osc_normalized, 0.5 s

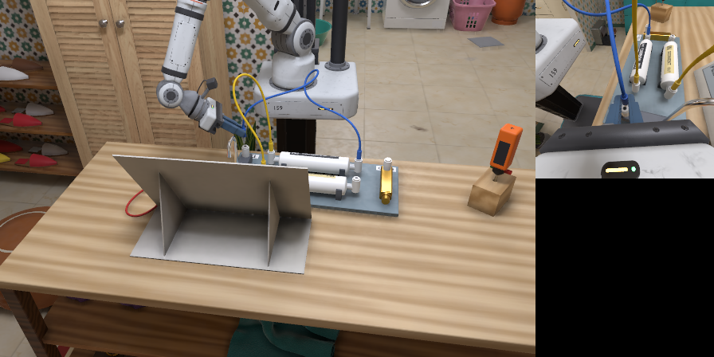R 403 -127 930, -17 79 -59, 98 21 1, 11. Base. Camera 1548 103 1597, -80 -11 -58, -11 99 -3

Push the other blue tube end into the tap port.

[-0.015, 0.005, -0.113, -0.015, -0.002, 0.000, 1.00, 0.000, 0.000, 0.000]
